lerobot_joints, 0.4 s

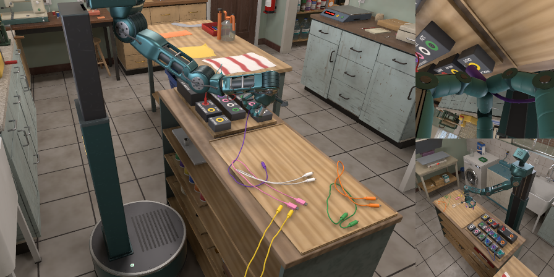R joints 45 55 51 54 -108 139, 496 -253 1047, -19 51 -84, -91 -40 -4, 1, tips 0 -6 132, 9 5 136, -9 5 136. Torso joints 735. Base. Camera -180 -1329 1717, 34 77 -54, 92 -40 1
{"j1.pos": 45.2, "j2.pos": 54.9, "j3.pos": 50.6, "j4.pos": 54.1, "j5.pos": -108.1, "j6.pos": 139.5, "grip.pos": 1, "thumb_x.pos": 0.0, "thumb_y.pos": -5.7, "thumb_z.pos": 132.1, "index_x.pos": 9.0, "index_y.pos": 5.2, "index_z.pos": 136.0, "middle_x.pos": -9.2, "middle_y.pos": 5.3, "middle_z.pos": 136.0, "t1.pos": 735.0, "forward.pos": 0.0, "left.pos": 0.0, "turn_left.pos": 0.0}

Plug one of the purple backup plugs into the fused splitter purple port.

{"j1.pos": 26.4, "j2.pos": 61.1, "j3.pos": 41.0, "j4.pos": 31.7, "j5.pos": -110.3, "j6.pos": 151.9, "grip.pos": 0, "thumb_x.pos": 0.0, "thumb_y.pos": 0.7, "thumb_z.pos": 128.0, "index_x.pos": -7.1, "index_y.pos": -3.8, "index_z.pos": 121.6, "middle_x.pos": 6.7, "middle_y.pos": -3.7, "middle_z.pos": 121.7, "t1.pos": 735.0, "forward.pos": 0.0, "left.pos": 0.0, "turn_left.pos": 0.0}
